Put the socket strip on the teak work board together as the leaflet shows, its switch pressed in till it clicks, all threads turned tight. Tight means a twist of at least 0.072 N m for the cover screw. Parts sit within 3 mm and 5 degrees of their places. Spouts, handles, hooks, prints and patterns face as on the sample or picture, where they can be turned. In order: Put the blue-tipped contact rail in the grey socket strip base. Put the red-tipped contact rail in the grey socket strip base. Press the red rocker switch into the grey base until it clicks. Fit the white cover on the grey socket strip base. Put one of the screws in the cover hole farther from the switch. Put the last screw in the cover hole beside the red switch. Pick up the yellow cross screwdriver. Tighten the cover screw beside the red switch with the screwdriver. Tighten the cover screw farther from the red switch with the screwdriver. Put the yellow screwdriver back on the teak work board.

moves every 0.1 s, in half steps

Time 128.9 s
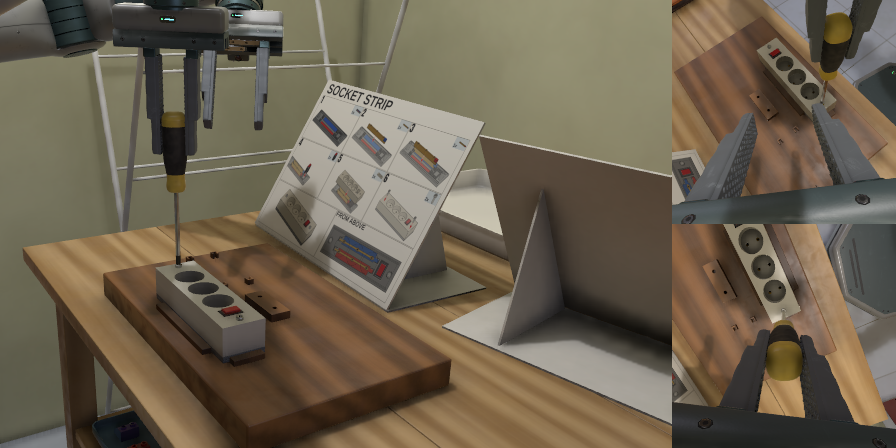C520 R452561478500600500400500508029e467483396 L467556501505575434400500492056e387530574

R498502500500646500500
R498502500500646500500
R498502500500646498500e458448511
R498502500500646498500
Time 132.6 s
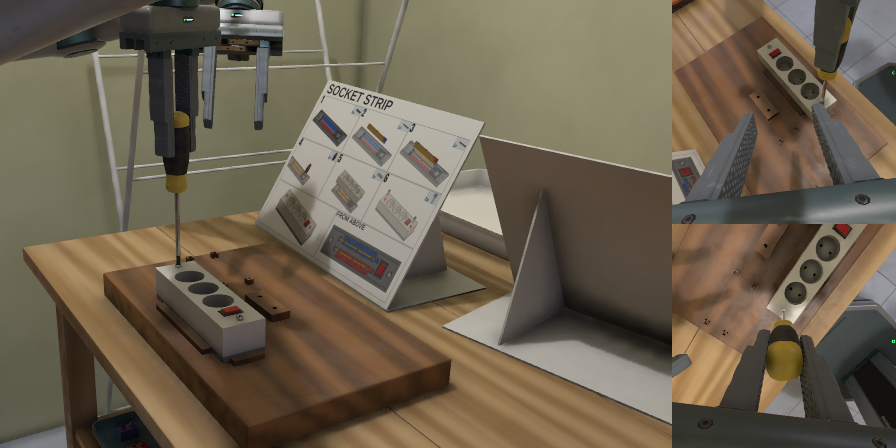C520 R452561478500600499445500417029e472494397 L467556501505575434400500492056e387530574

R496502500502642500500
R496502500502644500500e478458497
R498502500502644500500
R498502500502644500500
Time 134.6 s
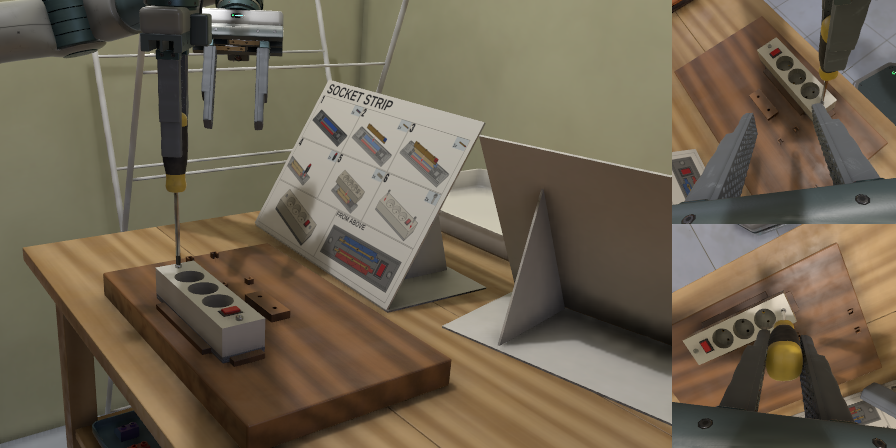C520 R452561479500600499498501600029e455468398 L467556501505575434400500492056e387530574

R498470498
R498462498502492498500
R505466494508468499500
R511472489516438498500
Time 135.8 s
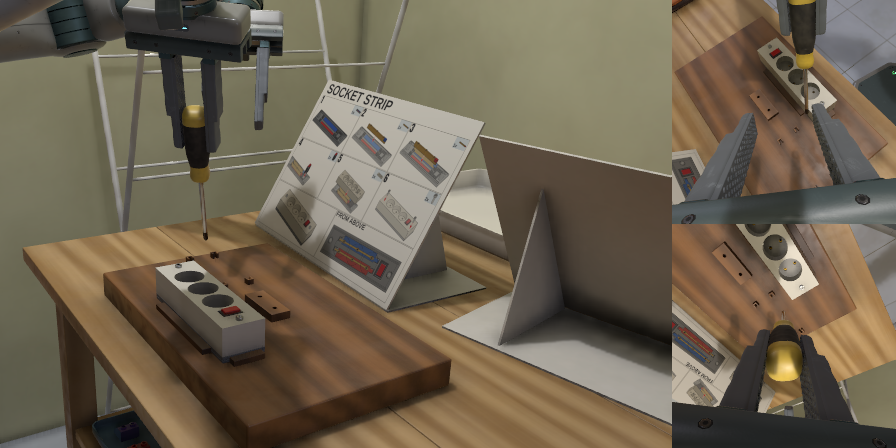C520 R461557472499593537400497504029e470491365 L467556501505575434400500492056e387530574

R524508481534386452500e518588415
R522506480532390447500e511586419 L498498498
R520506480533394441500e505584420 L497498488
R520506480533398437500e499580423 L499500476
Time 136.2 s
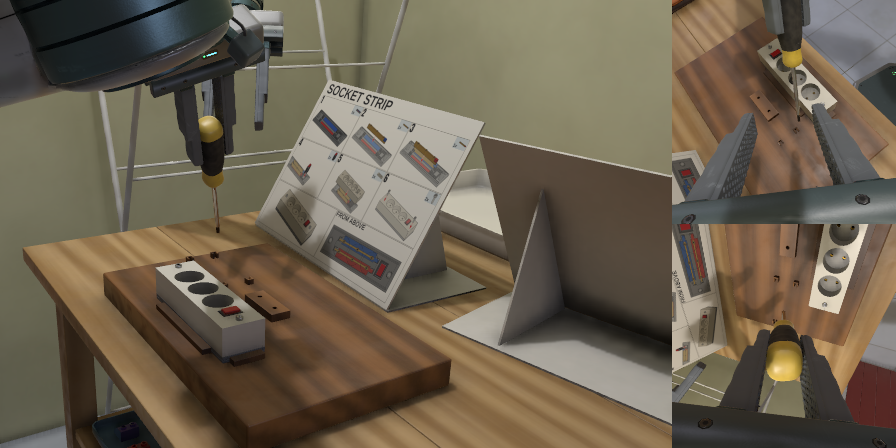C520 R465558469497584554423532445029e472505350 L467556500505575434400500492056e387530574

R522506480532404433500 L502502450
R522506480532410431500 L504504426
R518504482527426439500 L505506406
R514502485522444452500 L505506400
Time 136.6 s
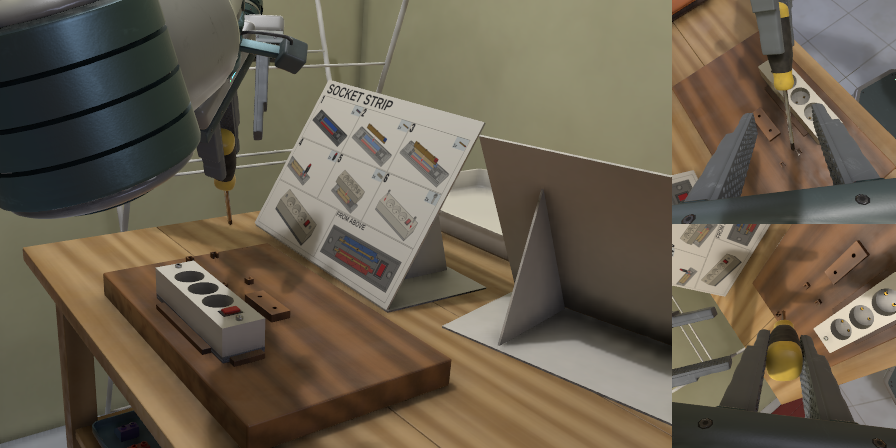C520 R469560465497574567476565428029e471518337 L468557487505575434400500492056e391531570

R505500493511466471500 L504504416e532498469
L501502440
L498500468
R498498502500500498500
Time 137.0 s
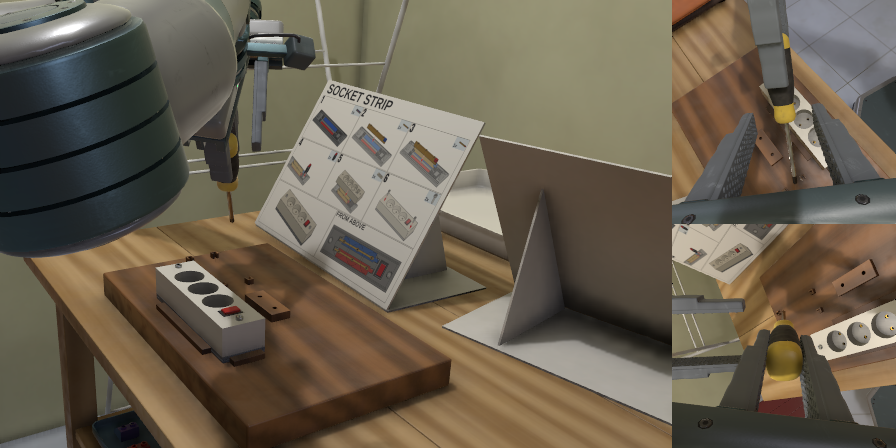C520 R470560465496572569490569428029e470522334 L469558477505575434400500492056e396530566

hold
R498498500 L498498500
hold
hold
hold
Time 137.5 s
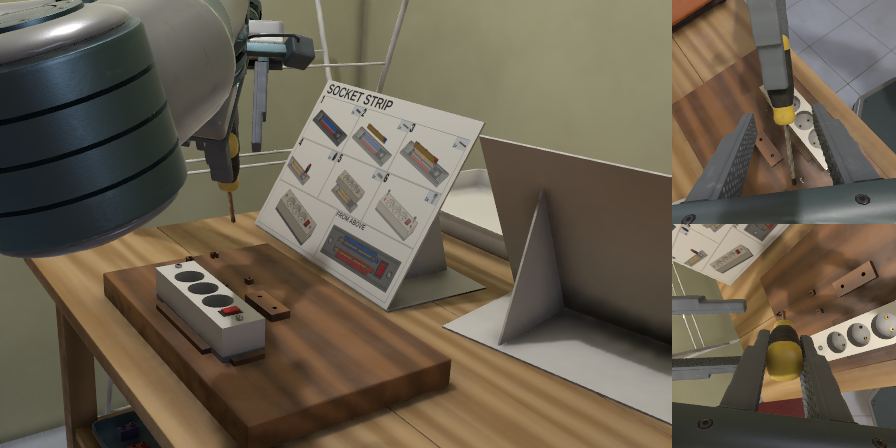C520 R470560465496572569490569428029e470522334 L469558477505575434400500492056e396530565

R496496504
hold
R496496504
hold
hold
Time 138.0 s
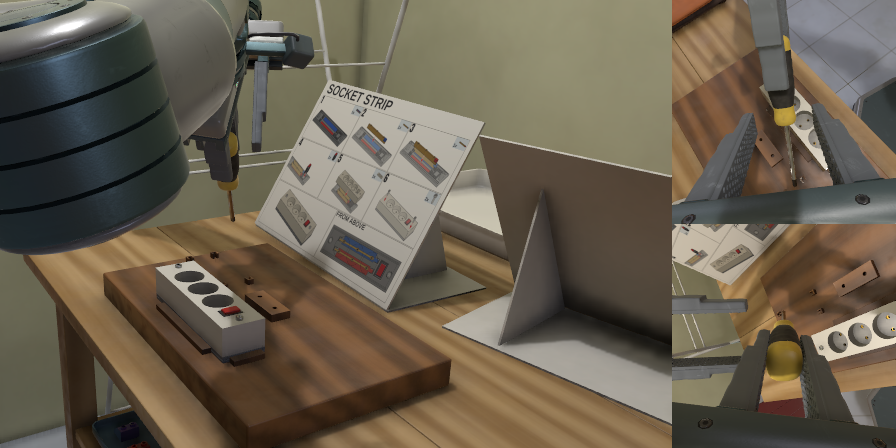C520 R470560465496572569490569428029e470522334 L469558477505575434400500492056e396530565

hold
L497506494
L498518486
L499534472
L502544462500500498500
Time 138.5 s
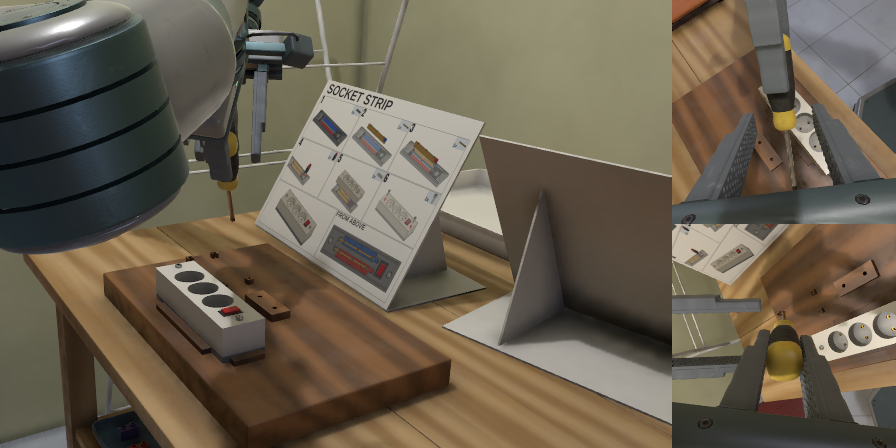C520 R470560465496572569490569428029e470521334 L469562474505575434400500492056e397532565

L500540462
L499532470
L498516484
L497506494498500500460
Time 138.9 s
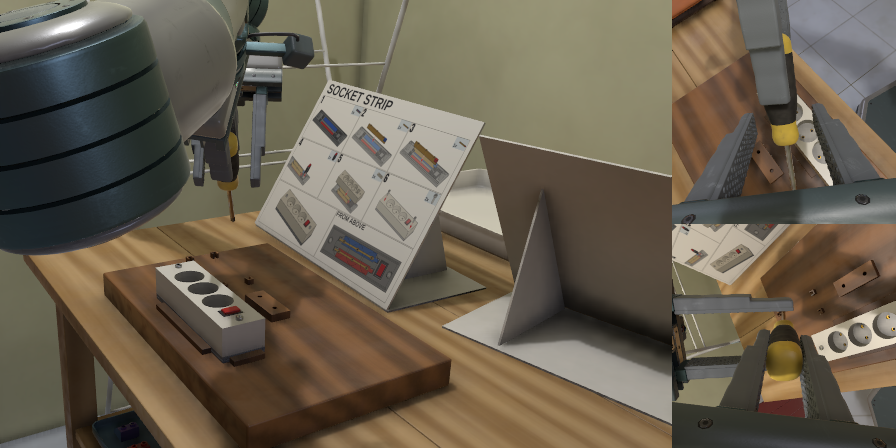C520 R470560465496572569490569428029e470521334 L470567469506575434400500492054e399535563

L496500500498500500460
L498498502500500500461
hold
R496498500500498500527
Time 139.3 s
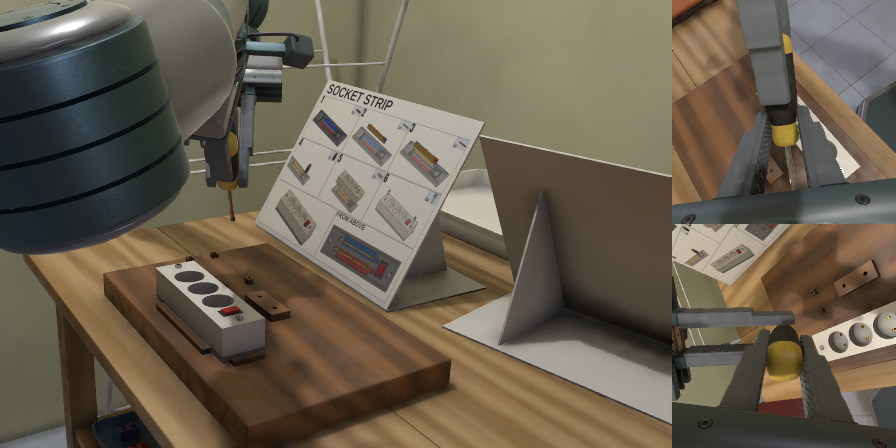C520 R470560465496572569490569428029e470522334 L470567469506575434400500492026e399536563

R496498500
hold
hold
hold
R497490494
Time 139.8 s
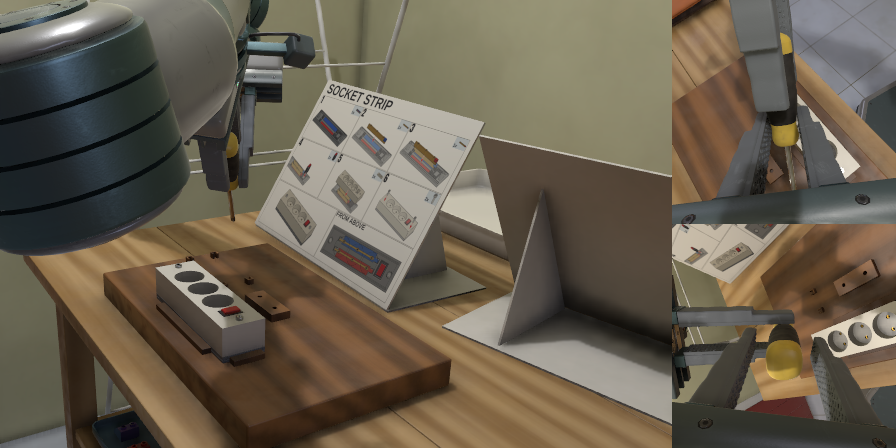C520 R470560465496572569490569428056e470522334 L470567469506575434400500492026e399535563

R498478482
R499456460
R500436444e471486452 L498498500
R500424432e466484448 L506506505506496503500
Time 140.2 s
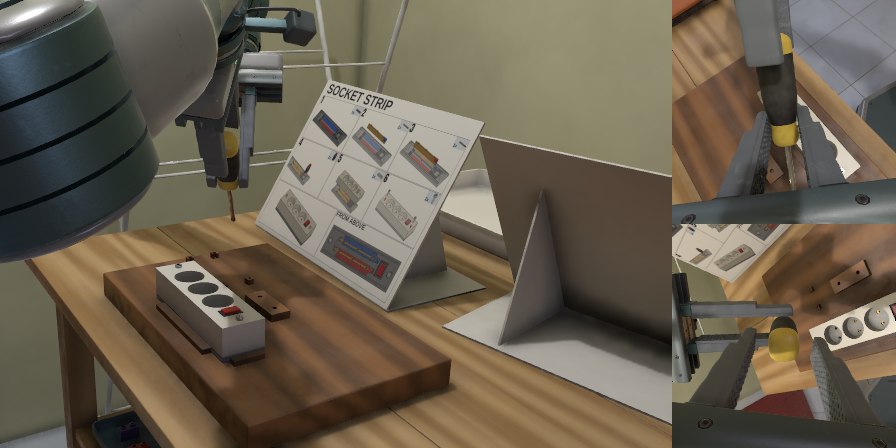C520 R470552458496572569490569428056e467521329 L470567469506575434400500492026e399535563

R500424432e466484450 L515518510515492508500
R500438444500500500500 L536538518528482515500
R500456462 L553556526542474521500e550444433
R498478480 L567568532554466524500
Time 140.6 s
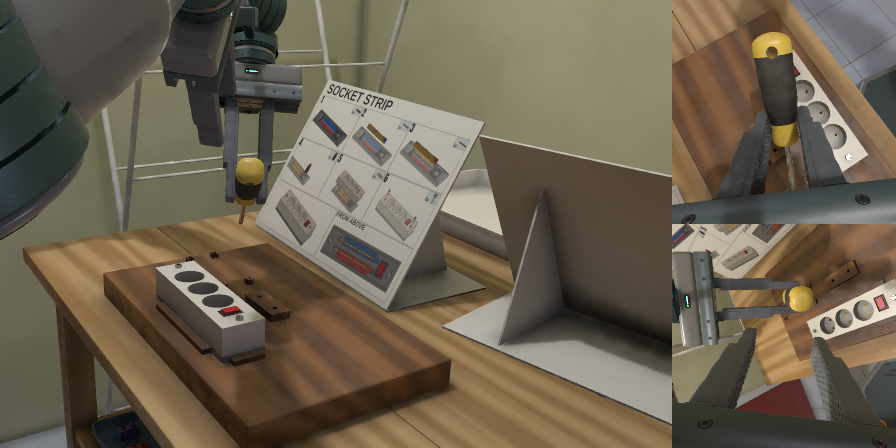C520 R471542449496572570490569428056e461518322 L477575472504586449402493480026e404530557

L572572537560462523500
L572572539562458519500
L572572538561458515500
L564576538555460510500
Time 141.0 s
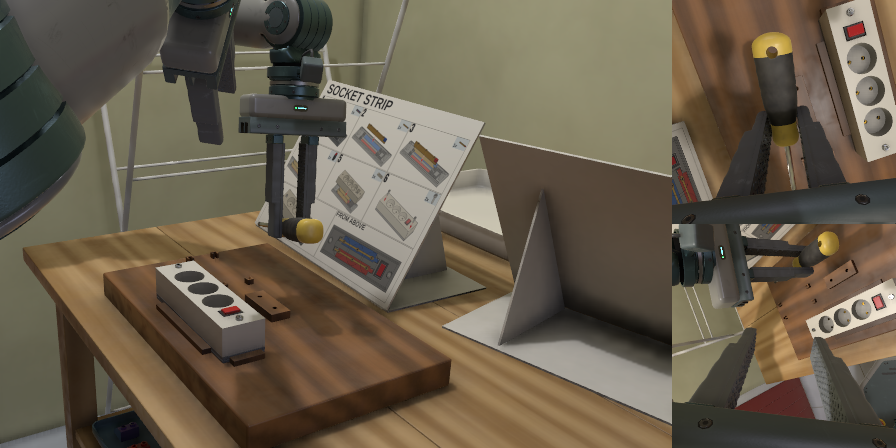C520 R471542448496572569490569428056e461518321 L490588478500599483411492455026e416522537

L555582532548466505500e552512383
L536586522532478502500e533530421
L517584512518488500500e524540450
L504568504e510540481
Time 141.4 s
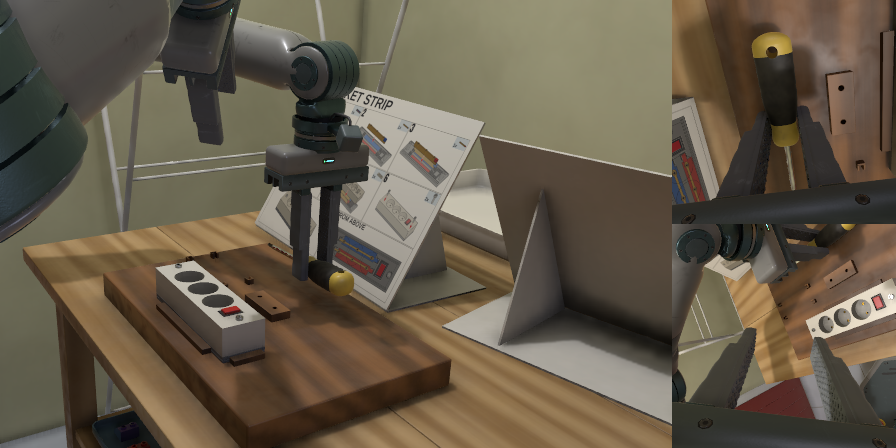C520 R471542448496572569490569428056e461518321 L496603482499600501418500443026e422526522

L498550502
L496532500
R498498500 L496522500
L498512500
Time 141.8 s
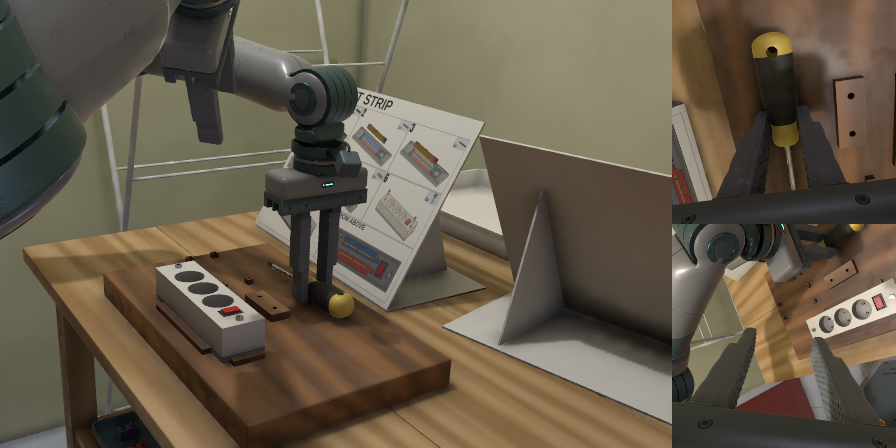C520 R471542448496572569490569428056e461518321 L496609482499600501418500442026e423530522

hold
hold
L496498502
hold
L496498502500500500530
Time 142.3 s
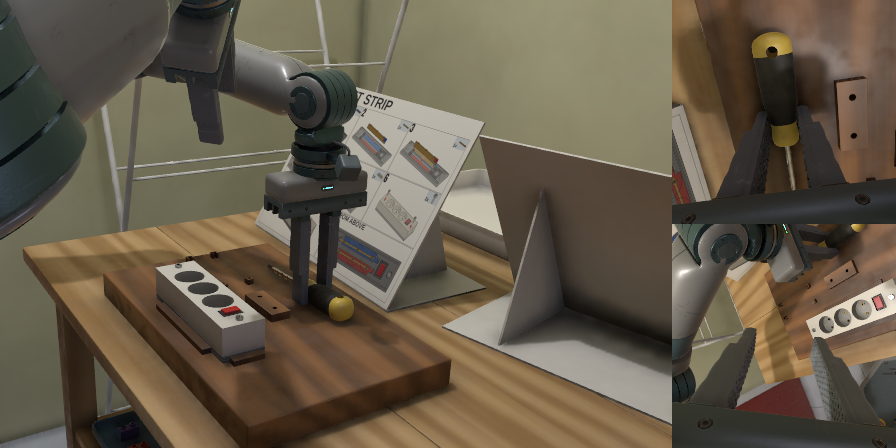C520 R471542448496572569490569428056e461518321 L496610482499600501418500442031e423530522

hold
hold
hold
L498496500
L498484500
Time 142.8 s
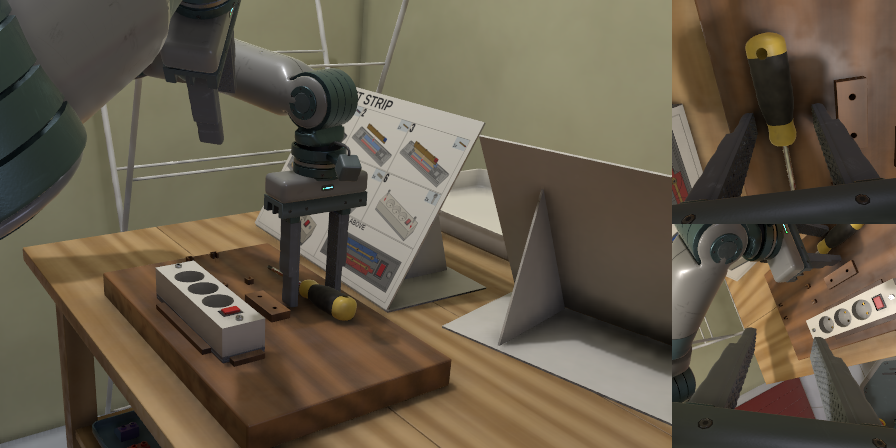C520 R471542448496572569490569428056e461518321 L496610482499600501418500442056e423530522

L498468500
L496440502
L496416502
L496398502e495444489
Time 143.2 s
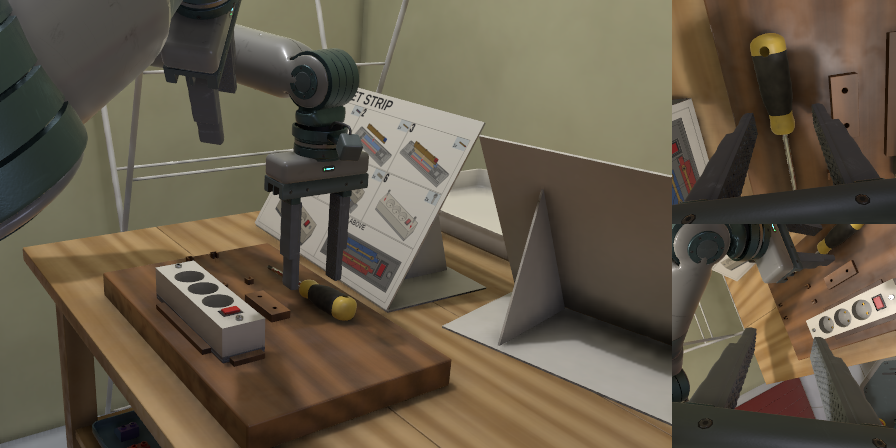C520 R471542448496572569490569428056e461518321 L496601482499600501418500442056e422526522

L496396500
L496414500
L498440500
L498468502
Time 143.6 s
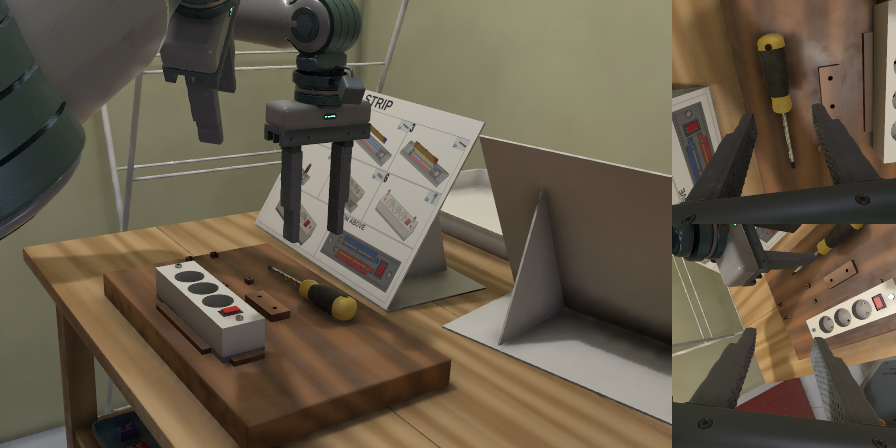C520 R471542448496572569490569428056e461518321 L496586481499600501418500442056e421517521

hold
hold
hold
hold
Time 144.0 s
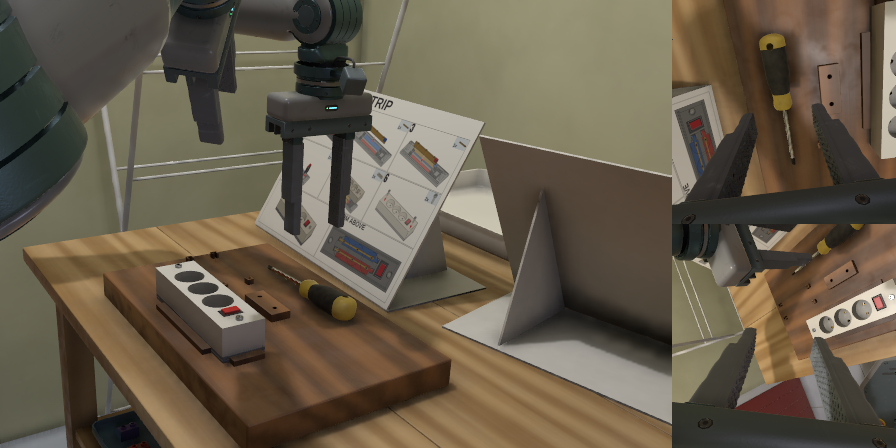C520 R471542448496572569490569428056e461518321 L496584482499600501418500442056e421517520

hold
hold
hold
hold
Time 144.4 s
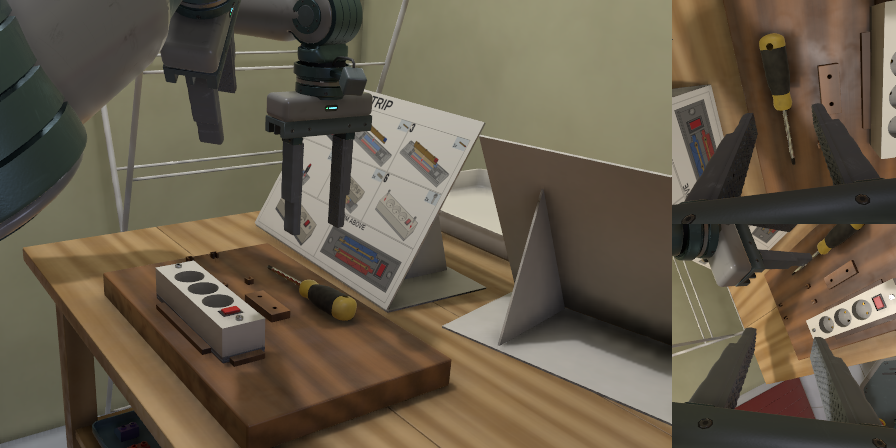C520 R471542448496572569490569428056e461518321 L496585482499600501418500442056e421517520

hold
hold
hold
hold
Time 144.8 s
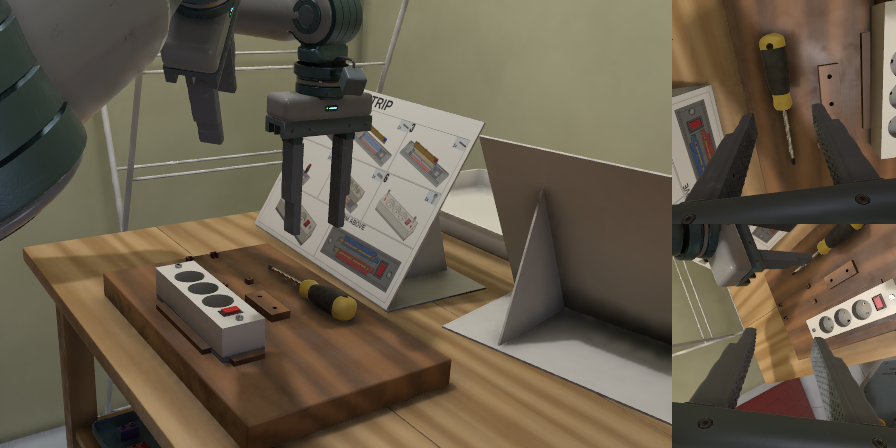C520 R471542448496572569490569428056e461518321 L496585482499600501418500442056e421517520

done
